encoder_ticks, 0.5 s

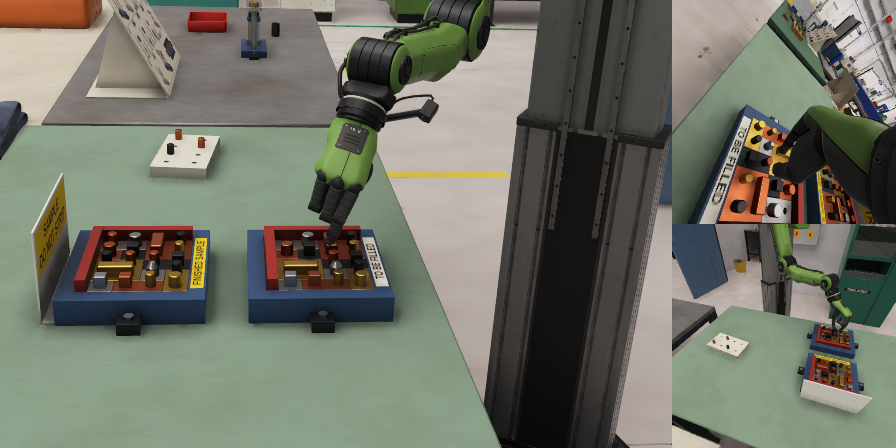R joints 16 1 79 -57 -21, 586 -182 83, 6 -23 -97, 96 27 -1, 8, tips 16 31 124, 16 63 125, 7 44 67, -10 41 60. Torso joints 933. Base. Camera 1572 297 558, -83 -40 -39, -45 89 4
2234,2063,2948,1401,1815,8,16,31,124,16,63,125,7,44,67,-10,41,60,933,0,0,2048

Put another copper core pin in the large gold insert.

2234,2064,2952,1397,1815,7,15,30,124,16,63,125,6,43,74,-10,40,65,933,0,0,2048
